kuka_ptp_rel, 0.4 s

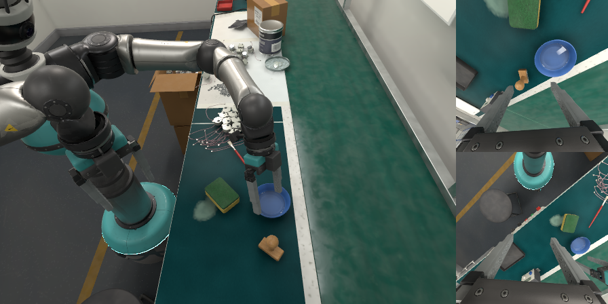R joints 114 14 -92 83 113 -97 70, 400 21 278, 0 0 -100, 0 100 0, 80. L joints 80 53 -77 80 83 -72 35, 549 266 129, 35 -16 -92, -11 97 -21, 80. Torso joints 156. Camera 739 18 685, -51 38 -77, 67 74 -8

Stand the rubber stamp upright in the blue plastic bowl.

L: PTP_REL {A1 10.97, A2 -8.14, A3 -13.77, A4 -0.62, A5 -4.64, A6 2.16, A7 9.80}
